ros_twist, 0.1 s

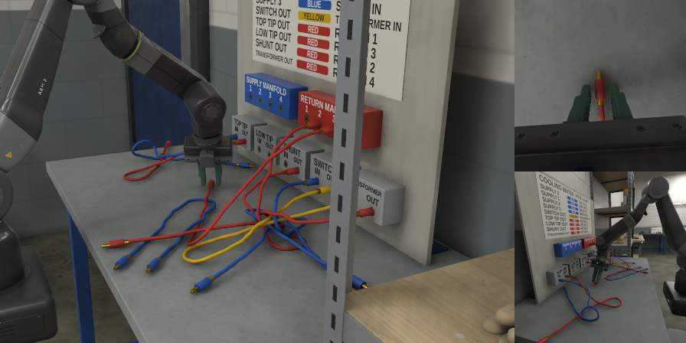R 588 138 22, 18 34 -92, 88 -48 0, 25. Base. Camera 60 -1128 498, 44 84 -31, 89 -46 1

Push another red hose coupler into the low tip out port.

twist: {linear: {x: -0.004, y: 0.005, z: -0.023}, angular: {x: 0.00, y: 0.00, z: 0.00}}
gripper: {position: 0.025}
cmd_vel: {linear: {x: 0.000, y: 0.000}, angular: {z: 0.00}}
